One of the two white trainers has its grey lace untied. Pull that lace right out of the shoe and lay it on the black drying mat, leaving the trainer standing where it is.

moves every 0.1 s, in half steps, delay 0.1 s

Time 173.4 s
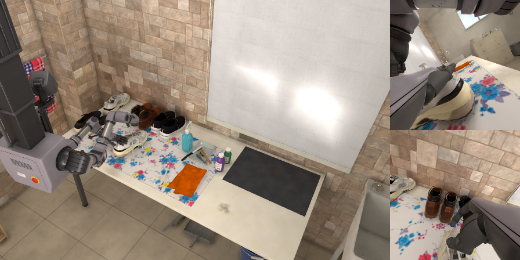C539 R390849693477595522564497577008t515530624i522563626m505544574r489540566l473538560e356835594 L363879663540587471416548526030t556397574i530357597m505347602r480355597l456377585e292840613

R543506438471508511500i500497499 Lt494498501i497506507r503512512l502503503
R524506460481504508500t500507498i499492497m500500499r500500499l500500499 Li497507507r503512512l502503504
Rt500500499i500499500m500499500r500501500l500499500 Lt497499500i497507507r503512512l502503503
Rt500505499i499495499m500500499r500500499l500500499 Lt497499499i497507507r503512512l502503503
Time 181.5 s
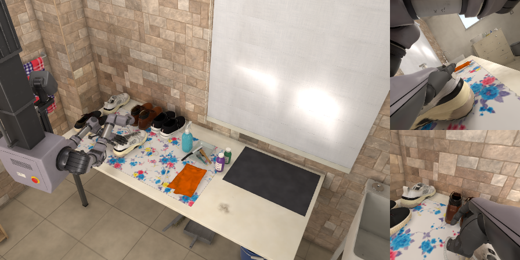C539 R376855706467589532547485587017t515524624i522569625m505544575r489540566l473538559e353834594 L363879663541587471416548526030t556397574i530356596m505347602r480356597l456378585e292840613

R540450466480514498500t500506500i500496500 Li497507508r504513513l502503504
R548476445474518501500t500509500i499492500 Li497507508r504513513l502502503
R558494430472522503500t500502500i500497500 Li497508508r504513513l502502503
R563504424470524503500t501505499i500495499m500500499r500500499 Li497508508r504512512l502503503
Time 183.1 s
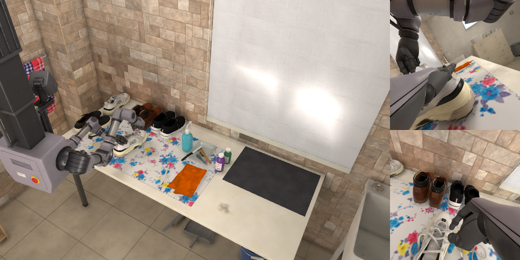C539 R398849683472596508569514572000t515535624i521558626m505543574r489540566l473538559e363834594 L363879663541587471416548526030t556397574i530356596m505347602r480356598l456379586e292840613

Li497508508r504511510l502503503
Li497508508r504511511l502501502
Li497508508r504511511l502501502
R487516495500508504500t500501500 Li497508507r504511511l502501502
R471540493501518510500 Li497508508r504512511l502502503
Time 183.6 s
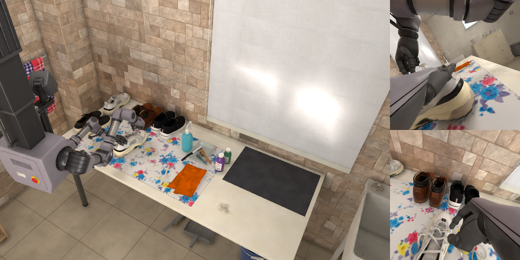C539 R398850683472595509570514570002t515534624i521559626m505544574r489540566l473538559e362835594 L363879663541587471416548526029t556397574i530358598m505347602r480355597l456378585e292840613

R463556492501524512500 Li497508508r504512511l502503503
R467558492499520510500 Li497508508r504512511l502503503
R479554494499514506500 Li497508508r504512512l502503503
R488546497 Li497508508r504513513l502501503
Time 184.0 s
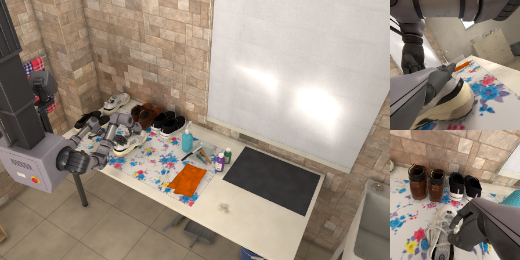C539 R392860682467593513577519561001t515535624i521559626m505544574r489540566l473538559e357838591 L363879663541587471416548526029t556397574i530359598m505347602r480355597l456379586e292840613

R492538497 Li497508508r504513513l502501502
R494526497 Li497508508r504512512l502502503
R496514498 Li497507508r504512512l502502503
R496508498 Li497507508r504512512l502503504
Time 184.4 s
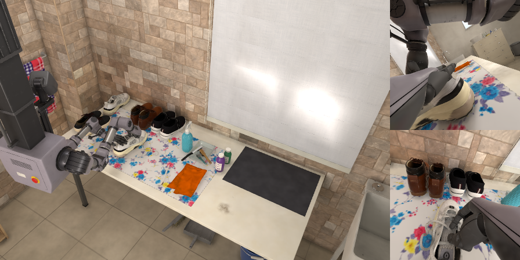C539 R391866682467593514578519560001t515535624i521559626m505544574r489540566l473538559e356840589 L363879663541587471416548526029t556397574i530358598m505347602r480355597l456377585e292840613

Ri500499500 Li497508508r504512512l502503504
Li497507508r504512512l502504504
Rt500503500i500496500 Li497506507r504512512l502503503
Rt500504500i499495500 Li497505507r504512512l502503503
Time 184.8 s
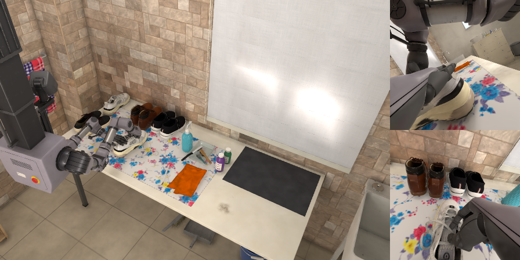C539 R391866682467593514578519560000t515535624i521558626m505544574r489540566l473538559e356840589 L363879663541587472416548526030t556397574i530357597m505347602r480355597l456379586e292840613

Rt500504500i499494500 Li497506507r504512512l502503503
Rt500504500i499494499 Li497507508r504512512l502502503
Rt500504500i499493499 Li496510511r504512511l502501502
Rt500505500i499494498 Li496511512r504511510l502501502
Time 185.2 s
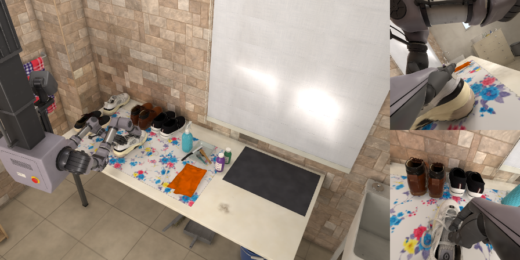C539 R391866682467593514578519560000t515539625i521553626m505544574r489540566l473538559e356840589 L363879663541587471416548526031t556397574i531354594m505347602r480356599l456379587e292840613

Rt500506500 Li496510511r504511510l502501502
Rt500507500i500498500 Lt497499500i496512513r503510510l502501501
Rt500507499i500499500 Li496513513r503510509l502500501
Rt501509497i499491497 Li496513513r503509509l502500500
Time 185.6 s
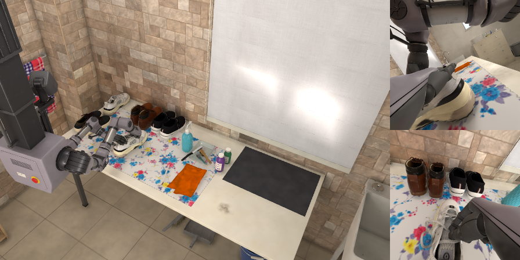C539 R391866682467593514578519560000t515542626i521553626m505544574r489540566l473538559e356840589 L363879663541586471416548526031t557397574i531355595m505347602r480357599l456380587e292840613

Rt502515494i499483493m500500497r500500497l500500498 Li496513512r503509509l501500500
Rt502521491i498478490 Li496510509r503508508l502500500
Rm500500497r500500497l500500497 Li496514512r503508508l501500500
Rm500500497r500500497 Li496510509r503508508l501500500
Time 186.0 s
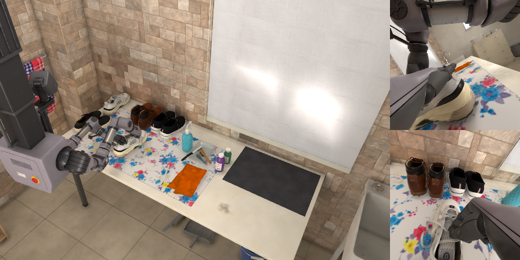C539 R391866682467593514578519560000t513545624i521550625m505544571r489540563l473538557e356840589 L363879663541586471416548525031t557397574i530355596m505347602r480357599l456379586e292840613

Rt504515494i499484493m500500497r500500497l500500498 Li496513511r503508507l501500500
Rt504509497i499489496m500500497r500500497l500500498 Li496509508r503507507l501500500
Rt504508498i499491497m500500497r500501497l500500498 Li496512510r503507507l501500500
Rm500500497l500500498 Li497508506r503507507l501500501
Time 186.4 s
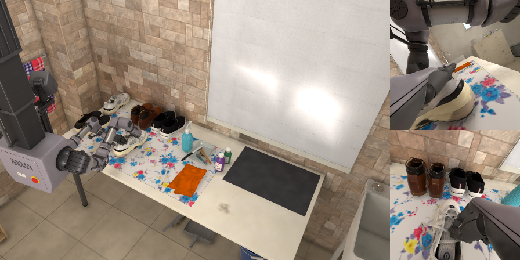C539 R391866682467593514578519560000t512545624i521549625m505544568r489540560l473538555e356840589 L363879663541586470416548525031t557397574i531355595m505347602r480356599l456379586e292840613

Rm500500497r500501498l500501498 Li496510509r503507507l502500501
Rr500501498 Li497508506r503507507l501500500
R496500498i499490496m500501498l500501499 Li497506504r503508509l502501502
R496486500500494500500r500501499l500501499 Li497504503r503509510l502502503
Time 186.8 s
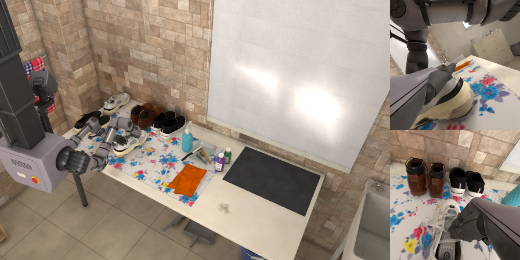C539 R391866682467593514578519560000t512545624i521550625m505544565r488542557l473539553e356840589 L363880663540587471416547526029t556397574i530359597m505347602r480354595l455376583e292840613

R494468501500490500500 Li497504504r504510511l502502503
R494458503500486500500l500501499 Li497502503r504511512l502504506
R492462503500486500500 Li497503505r504511512l502504505
R494476501t504509497 Li497504505r504512512l503504506
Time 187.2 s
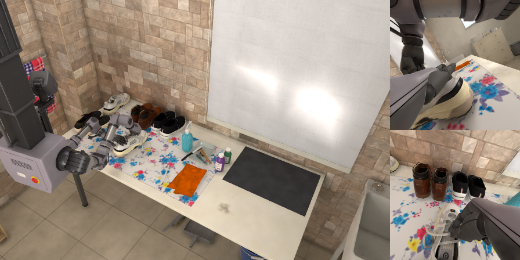C539 R390859683466593511573519566000t512545624i521550625m505545564r488542557l472540552e357838591 L363880663540587472416547526029t556397574i530358596m505347602r480354595l455374581e292840613

Li497504506r504512512l503506508
Ri499489496m500500499 Li497505506r504511511l503506508
Rt504510497r500501499 Li497504506r504511511l503507508
Ri499489495l500501499 Li497505506r504511511l503507508
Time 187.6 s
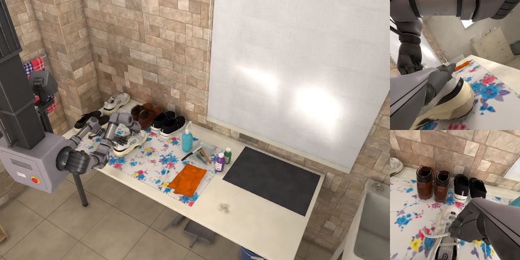C539 R390857683466593510572519567000t512545624i521549625m505545563r488542556l472540552e357837592 L363879663541587473416548527029t556397574i530358597m505347602r480355597l455376583e292840613

Rt504512496i499489495 Li497505506r504511511l503507508
Ri499489495 Li497504505r504510510l503505505
Rt505513496i499488495 Li497504505r504509509l503508508
Li497504505r504509509l503505504
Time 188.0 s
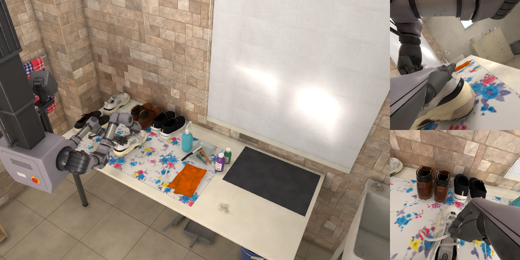C539 R390857683466593510572519567000t511545624i521549625m505545563r488543556l472541551e357837592 L363879663541587473417548527029t556397574i530358598m505347602r480356599l456377585e292840613

Li497503504r503509509l503508507
Ri499487495 Li497503504r503508508l502504503
Rt505514495 Li497503504r503508508l502504502
Ri499487494 Li497504504r503508508l502503501
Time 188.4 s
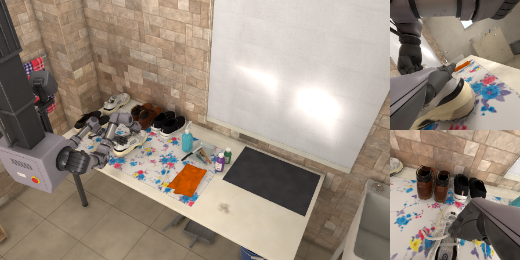C539 R390857683466593510572519567000t511545625i520547625m505545563r488543556l472541551e357837592 L363879663541587473417548527030t556397574i530356597m505347602r480357599l456378586e292840612

Rt505516495i499487494 Li497504505r503508508l502503501
Li497505507r504509509l502502501
Li497506507r504510510l502501501
Rt506517494i499489494 Li496506508r504510511l502500500
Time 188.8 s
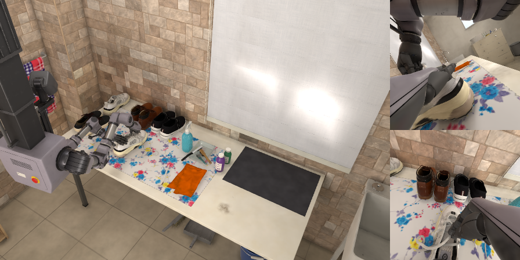C539 R390857683466593510572519567000t510545625i520545623m505545563r488543556l472541551e357837592 L363879663540587471416547526031t556397574i531354594m505347602r480354596l456380585e292840613

Ri499488494 Li496506508r504510511l502501501
Rt506518494i499488494 Li496507508r504511511l502500501
Rt507518494i499486493 Li496510511r504510511l502500501
Rt507518493i499485492 Li496510511r504511511l502500502
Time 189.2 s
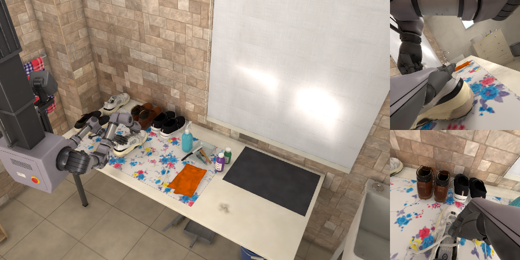C539 R390857683466593510572519567000t510547624i520544624m505546563r488543556l472541551e357837592 L363879663540587471416547526031t556397574i530355595m505347602r480354596l456379585e292840613

Rt505497500i500505502m500498502r500499503l500499502 Li496508509r504511511l502501503
Rm500498506r500498506l501498505 Li496508509r504511511l502501503
Rm500498508r500497507l501498506 Li496508509r504512511l502503505
Rm500499507r500498506l500498505 Li496508509r504511511l502502503
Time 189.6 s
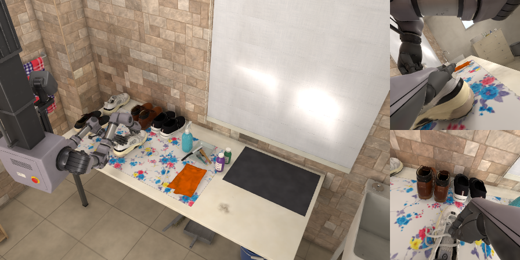C539 R390857683466593510572519567000t510545624i520546624m505544568r489541561l473539555e357837592 L363879663540587471416548526030t556397574i530357596m505347602r480355597l456378585e292840613

Rt504498500i500504501m500500505r500499504l500499504 Li496508509r504511511l502502503
Rr500500503 Li496508508r504511511l502502503
Rm500500502 Li496508509r504511511l502502503
Rt504499501 Li496508509r504511511l502503504
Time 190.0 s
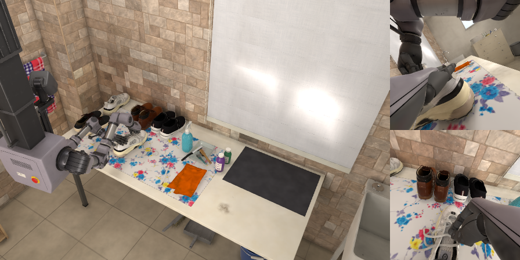C539 R390857683466593510572519567000t510543623i520545624m505544573r489540565l473538559e357837592 L363879663541587471416548526030t556397574i530357597m505347602r480355597l455377584e292840613

Rt503499500i500506502 Li496507508r504511512l502503504
Ri500507502 Li496508509r504511512l502503504
Rt503498500 Li496508509r504511511l502503503
Rt503499500 Li496508509r504510510l502503503
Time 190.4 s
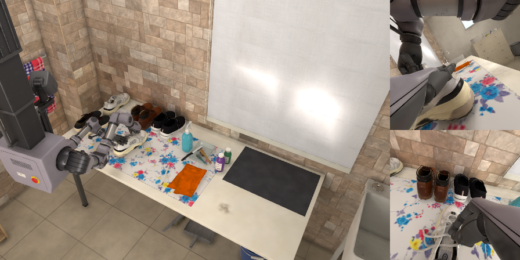C539 R390857683466593510572519567000t510543623i520545624m505543574r489540566l473538559e357837592 L363879663541587471416548526030t556397574i530356596m505347602r480355598l456377584e292840613

Rt503500500i501505502 Li496508509r504510510l502503504
Rm500500499 Li496509509r504511511l502503504
Rt502500500r500500499 Li496509509r504511511l502503504
Rl500500499 Li496509509r504511511l502503504
